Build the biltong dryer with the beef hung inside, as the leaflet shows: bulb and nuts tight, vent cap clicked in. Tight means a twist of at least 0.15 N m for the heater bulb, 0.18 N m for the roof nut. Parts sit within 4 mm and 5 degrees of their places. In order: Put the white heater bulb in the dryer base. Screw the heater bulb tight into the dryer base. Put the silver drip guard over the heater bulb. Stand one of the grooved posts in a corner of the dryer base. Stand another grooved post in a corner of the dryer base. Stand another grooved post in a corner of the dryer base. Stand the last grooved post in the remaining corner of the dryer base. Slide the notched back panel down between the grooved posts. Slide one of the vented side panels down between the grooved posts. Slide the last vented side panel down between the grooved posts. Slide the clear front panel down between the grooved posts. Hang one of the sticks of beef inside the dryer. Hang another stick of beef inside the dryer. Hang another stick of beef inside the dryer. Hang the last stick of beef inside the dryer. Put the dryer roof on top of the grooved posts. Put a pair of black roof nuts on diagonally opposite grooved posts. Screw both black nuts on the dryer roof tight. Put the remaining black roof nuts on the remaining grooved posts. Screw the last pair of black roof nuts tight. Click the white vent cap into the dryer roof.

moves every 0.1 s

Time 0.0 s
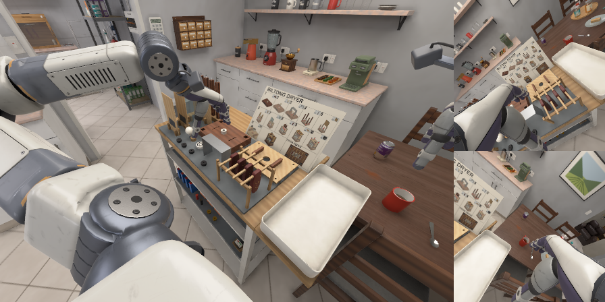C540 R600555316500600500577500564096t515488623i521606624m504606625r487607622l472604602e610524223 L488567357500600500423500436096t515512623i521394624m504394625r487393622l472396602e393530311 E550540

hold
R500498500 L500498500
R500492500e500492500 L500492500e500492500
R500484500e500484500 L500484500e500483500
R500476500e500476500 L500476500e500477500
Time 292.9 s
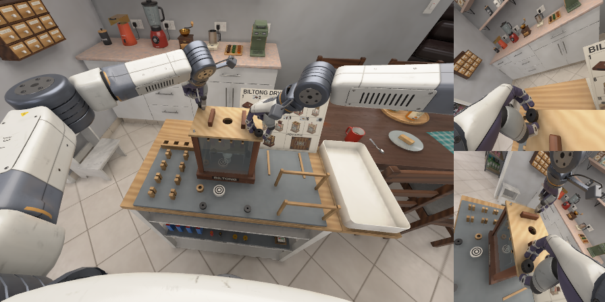C549 R525595351501600500426501568034t515522624i524571625m506571625r490540566l479539559e609528291 L474595392500600501547500412032t515477624i524430625m506429625r490459566l479460559e414550323 E506550

R499500501500459501500e507547507 L500501500499459501500
R500501501500457500500e501556511 L500500500499457501500
R501501501500451500500e487559518 L501501500499451500500e548498509
R501501500499445500500 L501501500499445500500e559488508
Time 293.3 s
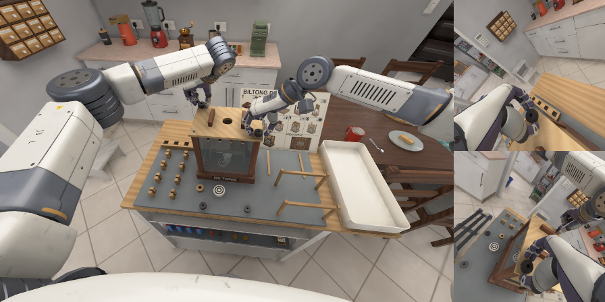C549 R525595352501600500401501514034t515522624i524571625m506571625r490540566l479539559e610548295 L474595392500600501589500454032t515477624i524430625m506429625r490459566l479461559e429549327 E506550

R500501500499445500500 L500501499499445500500e561486505
R499499501500452500500 L500500499499452501500e556490499
R499499500500458500500 L499500499499459500500e554494497
R499500499500472500500 L500499499500473500500
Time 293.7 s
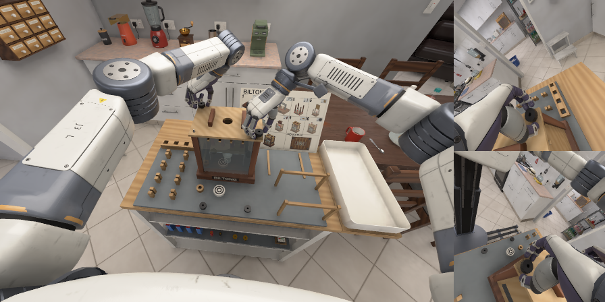C550 R525595351500600500412500453034t515522624i524571625m506571625r490540566l479539559e597554304 L474595391500600500599500515032t515477624i524430625m506429625r490459566l479461559e451545327 E506550

L500498500
R500500500500497499500
L500500500500500500500
hold
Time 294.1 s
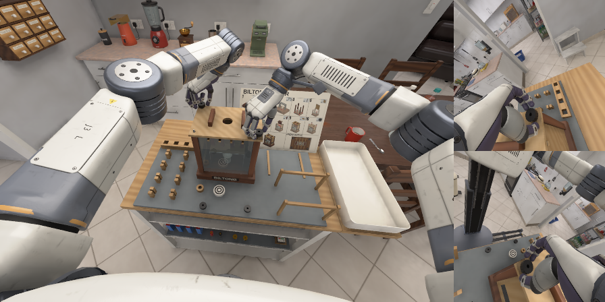C549 R525595352500600500415500448034t515522624i524571625m506571625r490540566l479539559e594554306 L474595392500600500598500520032t515477624i524430625m506429625r490459566l479461559e456545327 E506550

R500500500
R500500500500501500500t500505500i500495500m500495500 L500500500500501500500t500491500i500504500m500505500
R501500501500503500500 L500500499500503500500
R501500501500505500500t500505500i500495500m500495500 L500500499500504500500t500497500i500504500
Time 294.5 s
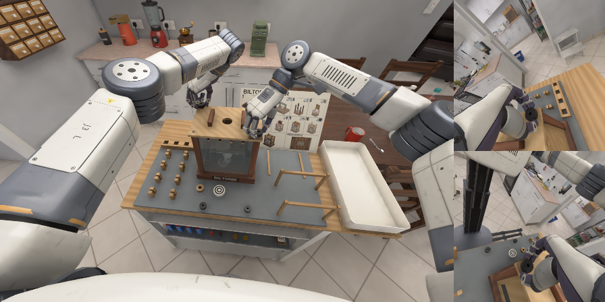C549 R525595352500600500414500450025t515526624i524567625m506567625r490540566l479539559e594554305 L474595391500600500598500518023t515471624i524433625m506433625r490459566l479461559e455545327 E506550

R501500500500506500500t500504500i500495500m500495500 L499500500500506500500t500504500i500504500m500499500
R500500500500512500500t500504500m500495500 L500500500500512500500i500504500
R500500500501524500500t501508498i499496499m500497499 L500500500500524500500i500504500m500499500e471488501
R501501500501537500500t503520493i498492497m499493496r500500497l500500497 L500500500500537500500t501491498i499502499m500505499r500500499
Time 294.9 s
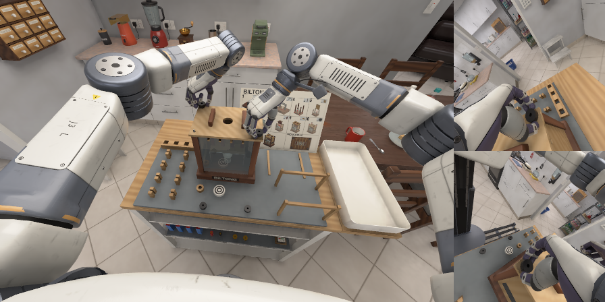C550 R525595352501600500404501470022t514528624i524564625m507565625r490540565l479539559e599554303 L474595391500600500600500496026t515475624i524436625m506432625r490459566l479461559e449543327 E506550

R501500500501548500500t504526490i498489496m499490495l501500497 L499499500500548500500t501482496i499505498m500509497r500500497l500500497
R500500499500553500500t503523492r500500497e532485476 L500499499500553500500t501485496l501500497
R499500499500552501500t503525491i498485495m500486495r500500497l501501498 L499499499500552500500t500485496i499508498m499507497r500500497e449487492
R499499499500549501500l500500498 L499499499500548500500t500483495i499509497m499509497r500500497l501499498
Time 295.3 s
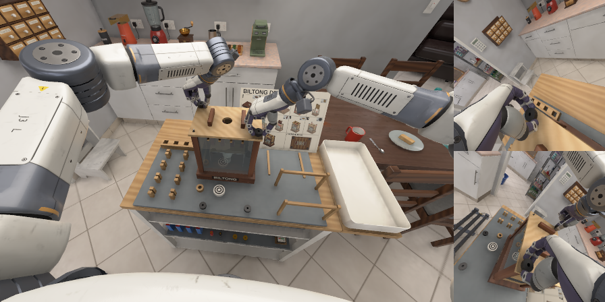C549 R525595352501600500407501537019t515530624i525564625m506564625r491540561l479540556e610550295 L474595391499600500575501434020t516471624i524436625m506435625r491460563l479461556e429537325 E506550

R500500500501546500500i497486496m500487495r500500497l500500498 L499499500500545499500t500480493i498511496m499510496l500500498
R500500500501544500500t503524492i497488496m499488495r500500497l500500498e502475495 L500499501500544499500t501477492i498512496m500511496r499500497l500500498
R500500500500544500500t502521493i497489497m499490496l500501498e494474501 L500499501500545499500t501474490i498512496m500512495r499500497l500500498
R500500500500547500500r499501498l500501498 L499499501500547499500l500499498
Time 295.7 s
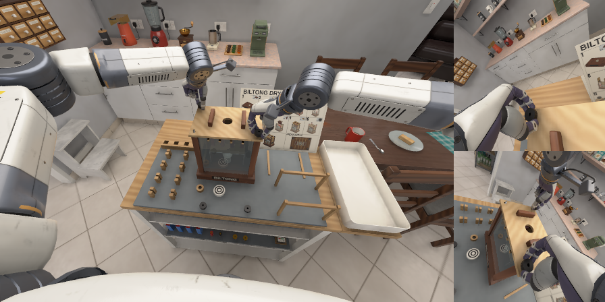C549 R525595352501600500443500582020t515530624i524564625m506564625r491540558l479540553e612541292 L474595391499600500525500403019t516470624i523437625m506436624r490460559l479460554e413537321 E506550

R499500500500550500500t502519494i498490497m500491496l500501498 L499499501500549499500t500473490i498514496m500513495r500499497l500499498e464506485
R499500501500551500500r500501499 L499499501500550499500l500499498e469503485
R499500501500550500500t502518494r500501499l500501499 L500499501501549499500t500475491
R500500501500547500500l500501499e464491522 L500499501501546499500t500477492i499512496m500512495r500499499l500499499
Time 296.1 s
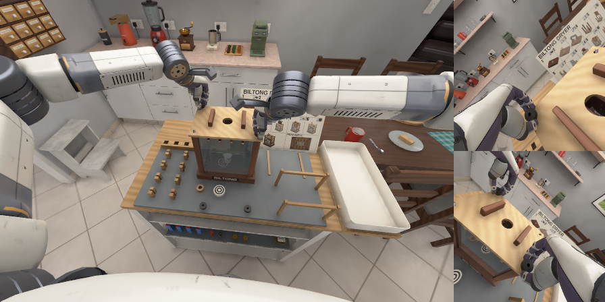C549 R525595352500600500505500600020t515529624i524564625m506564625r490541557l478541551e604536298 L475595391499600500461500408019t515470624i523437625m506436625r490459557l478459551e402539316 E506550

R500500500500546500500 L500499502500545499500t500478493i499511496m500511496
R500500500500545500500t502519494r500501499 L499499502500544499500t500479493m500510496r500499499
R500500500500546499500e461498519 L500499502500545499500t500480494i498509497r500499499e506528508
R500500500499548499500e457495518 L500499501500548500500t500481494e519537512
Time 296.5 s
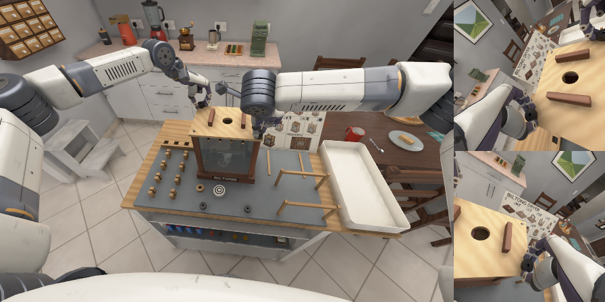C549 R525595352500600501561500580020t515529624i524564625m506564625r490542556l478542551e590534305 L474595391499600500416500445019t515471624i524437625m507436625r490458556l478458551e400547316 E506550

R500500500499552499500e452482514 L501499501500552500500m499509496e532539518
R500500500499552500500e454481510 L500500500500552500500
R500500500500550500500e457481506 L500500500499550500500
R500500499500546500500e461483503 L501499500499546500500
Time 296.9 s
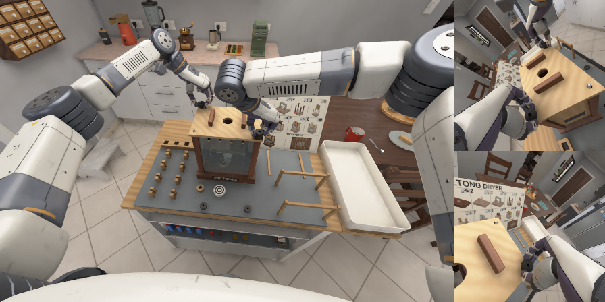C549 R525595352500600500597500525020t515529624i524564625m506564625r490542556l478542551e574528310 L474595391500600500400500509019t515471624i524437625m506436625r490457556l478458551e415556323 E506550

R501499499500531500500 L502499500500531500500
hold
L499499499500503501500
R499500499 L499499499t499487496i499506498m500506498
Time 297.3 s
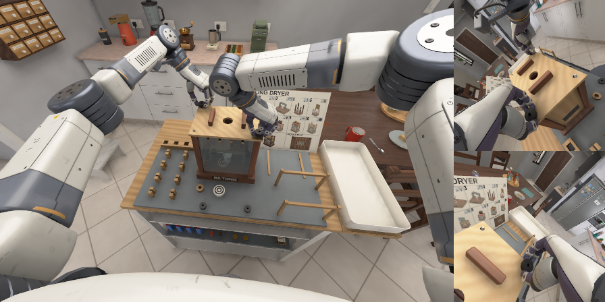C550 R525595352500600500600500506020t515529624i524564625m506564625r490542556l478542551e567525310 L474595391500600500404500529019t515471624i524437625m506436625r490457556l478458551e426555326 E506550

hold
hold
R500500500500497500500t501513497i499493498m500494498 L500499500500497500500t499491498i499504499m500505498
R500500500500493500500t500503500i500498500m500499500e501494498 L500499500500492500500t500498500i500501500m500501500
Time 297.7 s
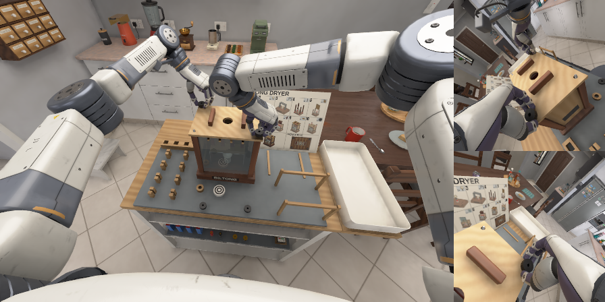C550 R525595352500600500600500508020t515529624i524564625m506564625r490542556l478542551e567525310 L474595391500600500404500526021t515472624i524437625m506435625r490457556l478458551e426555326 E506550

R500500500500482500500t500499500i500502500m500502500 L500500500500481500500t500501500i500498500m500498500
R500500500500470499500t500497500i500504500m500504500 L500500499500470500500t500503500i500496500m500496500
R500500500500458500500t500495500i500506500m500506500r500500501l500500501 L499500499500458500500t501505500i500494500m500495500r500500501l500500501
R500499500500451500500t500495500i500505500m500505500r500500503l500498504e533488487 L500499500500451500500i500494500m500495500r500500503l500500503
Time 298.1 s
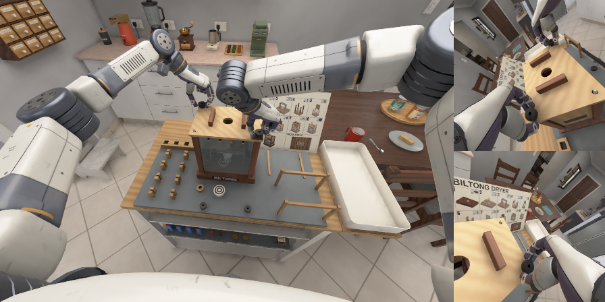C549 R525595352500600500588500548030t515525624i524569626m506569625r490542556l478542551e573522308 L474595391499600500401499484030t515476624i524431625m506430625r490458557l478458551e413557322 E506550

R501499499500448500500t500497500r500499504l500499503 L500500500500449499500t500503500m500498500r500501503l500501503
R501499499500449500500r500498507l501498505 L501500499501449499500i500499500r500502507l501502505
R501500499500451500500r500500504l500500503e542501483 L501500499501451499500
R500500500500452500500r500500504l500500503 L502500500500451499500m501500500r500500504l500500502
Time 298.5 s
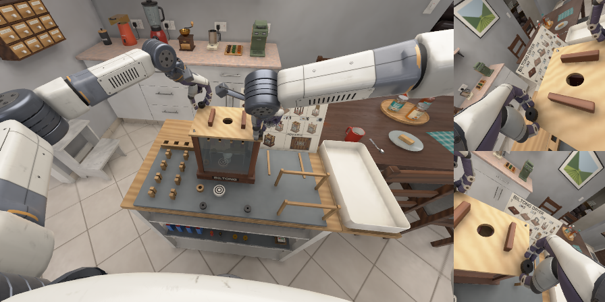C549 R525595352501600500538500593034t515523624i524571626m506571625r490541563l478540557e588520302 L474595391500600501432500426033t515477624i524429625m506429625r490460564l479461557e400554317 E506550

R501500500500452500500l500500502e541505480 L501500500500452499500r500500502l500500502
R501501501500452501500 L500500501500451500500r500500502e510493506
R501500501500450501500r500499502 L500500501500450500500
R501501500499450501500l501500501e529508482 L501501500499449500500l500500501
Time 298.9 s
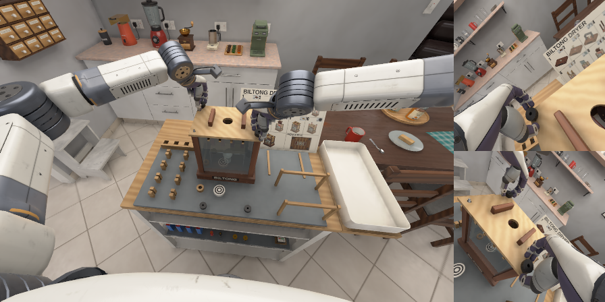C549 R525595352501600500474500596034t515522624i524571626m506571625r490540565l478540558e603523295 L474595391500600500491500400033t515478624i524429625m507429625r490459566l478460558e402551318 E506550

R501500501499453500500 L501500500500452500500
R501500502500458501500l500499501 L501500501500456501500
R500500501500461501500l500499501 L499500501499459501500l501500501
R499500501500460501500e512536502 L499501501499459501500e537496513
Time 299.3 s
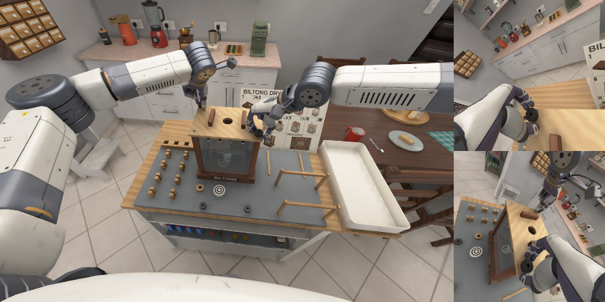C549 R525595352501600500426500568034t515522624i524571626m506571625r490540566l479539560e609528291 L474595391500600501547500411033t515478624i524429625m507429625r490459566l479460559e414550323 E506550

R500500501500459500500e507548508 L500501500499459500500
R500501501500457500500e501558512 L501501500499457500500
R501500501500451500500e488559518 L501501500499451500500e548498509
R500501500499445500500 L500502499499445501500e557489507
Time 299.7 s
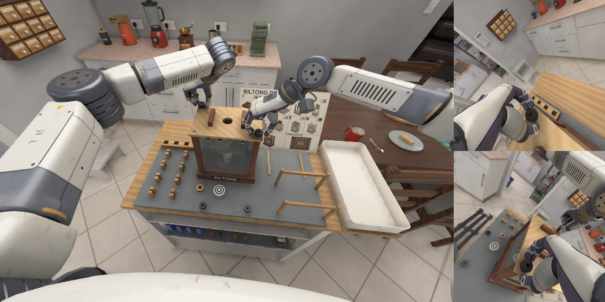C549 R525595352501600501401501513034t515522624i524571626m506571625r490540566l479539560e609548295 L474595392501600501589500454033t515478624i524429625m507429625r490459566l479460560e429549327 E506550

R500501500499446500500 L500500500499446501500e559485503
R499500500500452500500 L500499500499452501500
R499499500500458500500 L500499499500459500500e552494497
R499500499500471500500 L500500498500473500500
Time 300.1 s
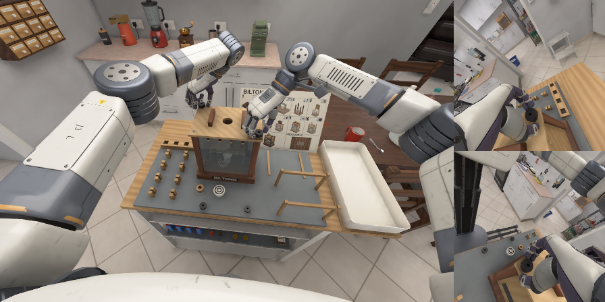C550 R525595352500600500412500453034t515522624i524571626m506571625r490540566l479539560e597554304 L474596391500600500599500515033t515478624i524429625m507429625r490459566l479460560e451546327 E506550

L499498500501488500500
R500500500
L500500500500500500500
hold
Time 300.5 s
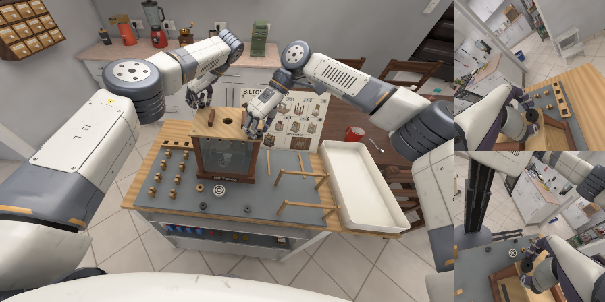C549 R525595352500600500415500448034t515522624i524571626m506571625r490540566l479539560e594554306 L474595391500600500598500520033t515478624i524429625m507429625r490459566l479460560e455545327 E506550

hold
hold
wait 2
L500501499
hold
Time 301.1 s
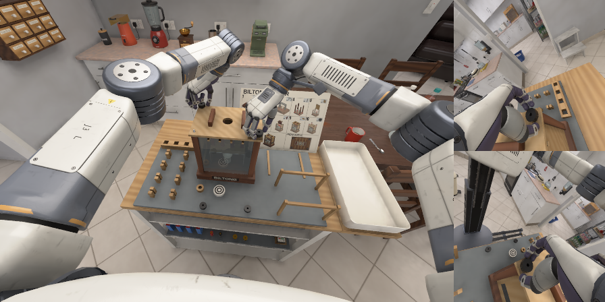C549 R525595352500600500415500448034t515522624i524571626m506571625r490540566l479539560e594554306 L474595391500600500598500520033t515478624i524429625m507429625r490459566l479460560e455545327 E506550

hold
hold
Rt500505500i500495500m500496500 Lt500495500i500504500m500505500
R500500499500501500500i500494500m500495500 L500500501500501500500
R500500499500503500500t500505500i500494500 L500500501500503500500t500495500i500504500m500505500
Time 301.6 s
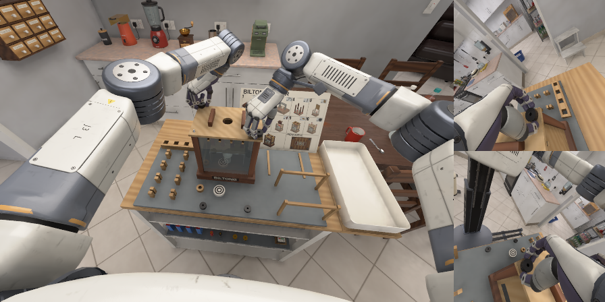C549 R525595352500600500414500449025t515526624i524567626m506567625r490540566l479539560e594554305 L474595391500600500598500519025t515474624i524433625m507433625r490459566l479460560e455545327 E506550

R500500499500505500500t500504500i500494500m500495500 L500500501500505500500t500496500i500504500m500505500
R500500499500508500500t500499500i500499500m500495500 L500499500500508500500t500496500i500504500
R500500500500518500500t501504499i499497499m500499499 L500499500500518500500t500499500i499500500m500501500e477490501
R501500500500530500500t502516495i499493497m500495497r500500498l500501498 L499500500500530500500t501489497i499503499m499504498r500500499l500500499
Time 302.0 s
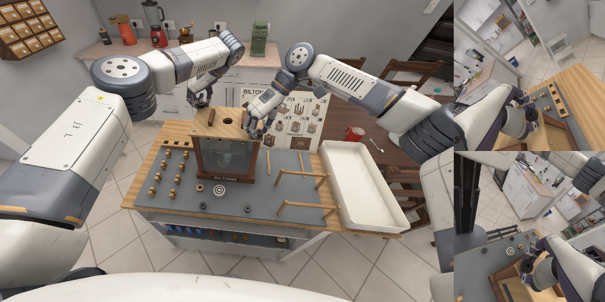C550 R525595351500600500407500464023t515527624i524564625m506565625r490540566l479539560e598554304 L474595391500600500600500502023t516473625i523435625m507435626r490459566l479460560e451544327 E506550

R501500500500544500500t503526492i498488496m500492496r500500497l501500497 L499500500500544500500t501479493i499508497m499509496r500500497l500500497
R500500499500554500500t503523493m499491497l501500497e536487475 L499500499500554500500t502474490i499512496m499512494e444484496
R500499499501555500500t504524492i498487496m499489496r500500497l501501497e530476476 L500499499500555500500t501476491m500511495r500500497l501500497
R499499499501551500500t505526490i498486495m499487495r500500497l501500498 L499499499500550500500t501476491i498513496m500512495r500500497l501500498e451488490
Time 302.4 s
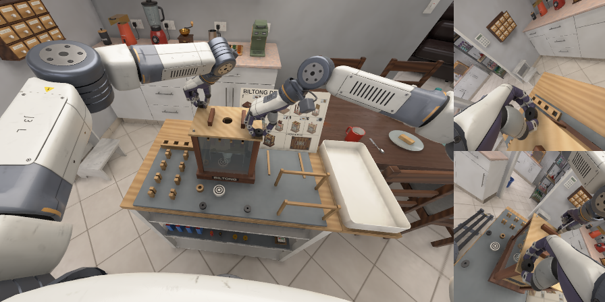C549 R525594352501600500405501530019t514530624i524563625m506565625r491540562l479540556e610549295 L474595392499600500579501439019t516470624i524435625m506436625r490460562l479460556e431537326 E506550

R499499500501546501500t505524491m500488495l500500498 L500499500500546499500l500500498
R500499501500545501500t505523492i498487496r500500497l500500498 L500499501500545499500r500500497l500500498
R500500500500545501500t504522492i498488496m500490496l500500498 L500499500500544500500t500477492i498512496l500500498
R500499499500546500500t504521492r499500497l500501498e491479504 L500499500500545500500t500478492r500499497l500499498e462503486
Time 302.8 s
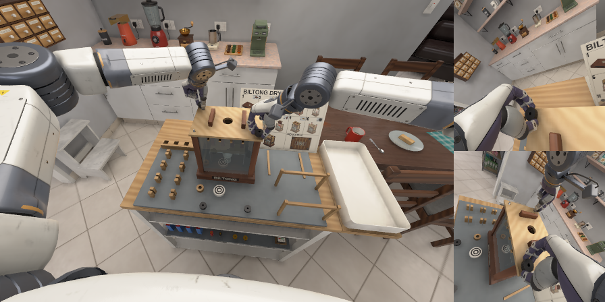C549 R525595351500600500438500579019t514530624i525563625m506565625r491540559l479540553e613541292 L474595391499600500531500405019t516470624i524436625m506436625r491460559l479460554e415537322 E506550

R499499499501548500500t504520493i497489496m500491496r499501498l500501498 L500499500500548499500t500479493i498511497m500511496l500499498
R499499500501550500500i497489497 L499499501500550499500r499499498l500499498e468505486
R499499501500550500500r500501499l500501499 L499499501500549499500r499499498e473506487
R500499501500549500500r500501499l500501499 L499499501500547499500t500480493i499510497l500499499
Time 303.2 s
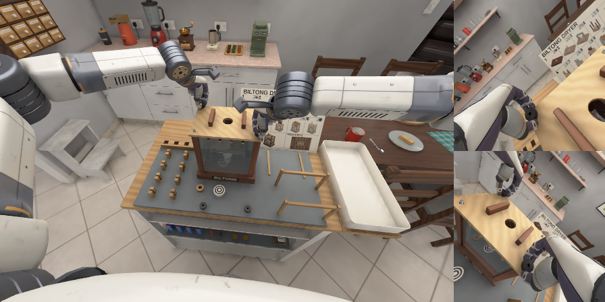C549 R525595351500600500498500600020t514530624i524564625m507565625r490541557l478541552e605535296 L474596391499600500467500406019t515470624i524436625m506436625r490458557l478459551e403539317 E506550

R500499501500547500500e463491522 L500499501500546499500t500481494m500510496r500499499
R500500500500545499500 L500499501500544499500i499509497r500499499
R500499500500545499500t504519494i498489496m499491497r500502499 L500499501500544499500t500482494
R500500500499546499500e459499519 L500498501500546499500e513534509
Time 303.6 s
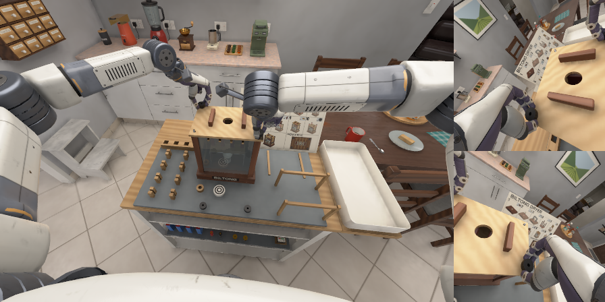C549 R525595352500600501549499587020t515530624i524564626m506565625r490542556l478542551e592533304 L474595391499600500425499434020t515471624i524436625m507436625r490458556l478458551e400546316 E506550

R500500499499549500500e455488515 L500498501500550500500e527541515
R500500499499552500500e452479511 L500499500500552500500
R500499499500551500500e455481508 L500501499500551500500
R500499500500549499500e459487506 L500500500500549500500
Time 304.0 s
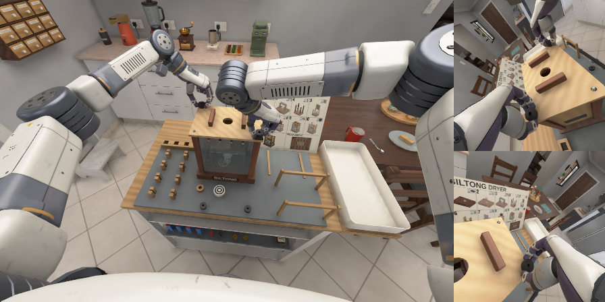C550 R525595351500600500595500531020t515529624i524564625m506564625r490543556l478542551e575528309 L474596391500600500400500503020t515471624i524436625m507436625r490457556l478458551e413556322 E506550

R501499500500536500500e471491503 L501499499500537500500t501480494m499510496r500499500
R501499500500519500500 L502499499500520501500
hold
Lt500487496i498506498m500507497
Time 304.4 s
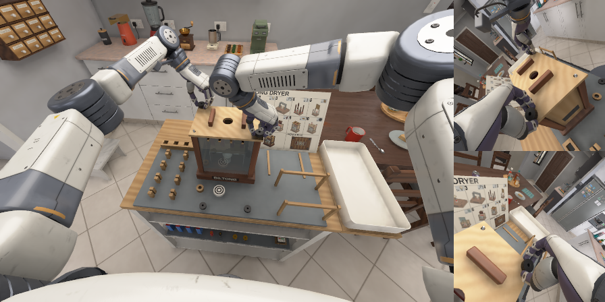C550 R525595351500600500600500506020t515529624i524564625m506564625r490543556l478542551e567525310 L474595391500600500404500528019t515471624i524436625m506436625r490457556l478458551e426554326 E506550

R499499499500500500500
hold
L500499500500500500500t500486496
L500498500t500485495
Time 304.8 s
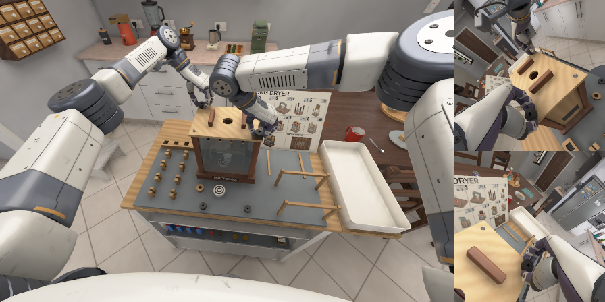C550 R525595351500600500600500506020t515529624i524564625m506564625r490543556l478542551e568526310 L474596391500600500404500528020t515471624i523436625m506436625r490457556l478458551e426554326 E506550

Lt500484495m500508497
Li499507498
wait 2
R500499499500497500500t502514496i499493498m500494498 L500498500500497500500t500489497i499505499m500506498
R500499499500493500500t500504499i500498499m500498499 L500498499500493500500t500497499i500502499m500502499
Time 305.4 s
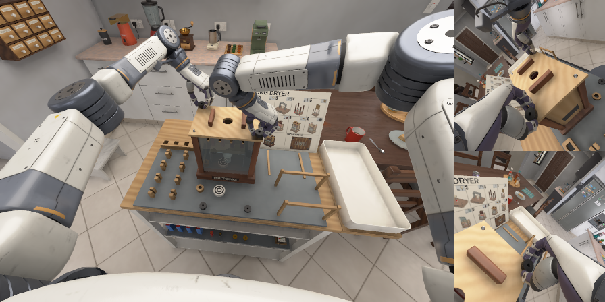C550 R525595351500600500600500507020t515529624i524564625m506564625r490543556l478542551e568525310 L474595391500600500404500527020t515471624i524435625m507436625r490457556l478458551e426554326 E506550

R500499499500482500500t500499500i500501500m500501500 L500498499500482500500t500501500i500499500m500499500
R500499499500470500500t500497500i500503500m500503500 L500499499500470500500t500503500i500496500m500497500
R500499499500458500500t500495500i500505500m500505500e525488490 L499499499500458500500t500505500i500494500m500494500
R500500499500450500500t499495500i500506500m500506500r500499502l500499501 L499500499501450500500t501505500i500494500m500494500r500500503l500501501
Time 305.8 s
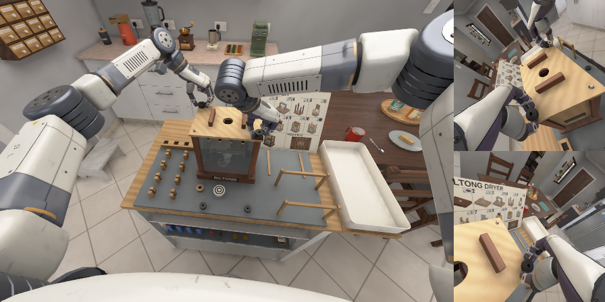C550 R525595351500600500591500541027t515526624i524567625m506568625r490543556l478542551e574523308 L474595392499600500400499492027t514474624i524432625m507432625r490457556l478458551e413556322 E506550

R501500499500448500500i500504500m500503500r500498506l501498505 L500500499501448500500i500497500m500497500r500502506l501502505
R501500499500449500500t500499500r500498504l500498504e540496484 L501500499501449499500t500501500r500502504l500501504
R501500500500452500500r500497504 L502500500500452499500r500502505l500500504
R501500501500452500500r500498503l501499503 L501501500500452499500r500501505l500501504
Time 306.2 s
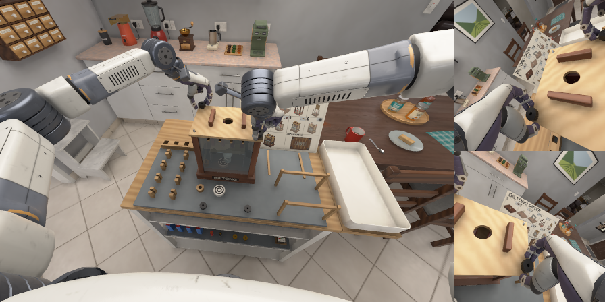C549 R525595352501600500545500589033t515523624i524571625m506571625r490540561l478539555e588521302 L474595392499600500427500432034t515478624i524429625m507429625r490459561l478460555e400554317 E506550

R500501500500453500500r500499503l501499503e541508481 L501500500500452500500e501494501
R500500500500452501500 L501500500500451500500l501501503
R500501500500450501500r500500502l500500502e536508479 L501500501500449500500
R501500501499450501500m501500500r500501502e529505481 L500500501500449500500
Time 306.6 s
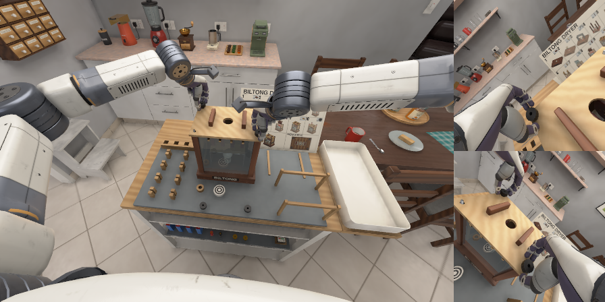C549 R525595351501600500481500598033t515523624i524571625m506571625r490539564l479539558e603524295 L474595391500600500483500401034t515477624i524429625m507429625r490460566l479461559e403551318 E506550

R502500501499454501500 L500500501500453500500
R501500501500458501500 L500500501500457500500
R500500501500460501500 L500501501500459501500
R499500501500461501500e510533502 L500501500499460501500e536497514
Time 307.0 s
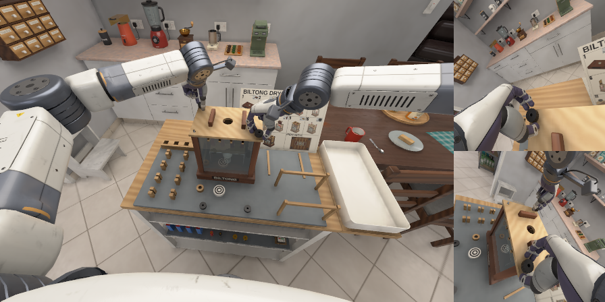C549 R525595351501600500430501572033t515523624i524571625m507571625r490540566l479539559e610529291 L474595392501600501541501409034t515477624i524429625m507429625r490459566l479461560e414550323 E506550

R500500501500459501500e507548507 L500501499499459501500
R500501501500457500500e500557512 L500500500499457500500
R501501501500451500500e487558518 L501501500499451500500e551498511
R500501501499445500500 L501502500498445500500e558489507
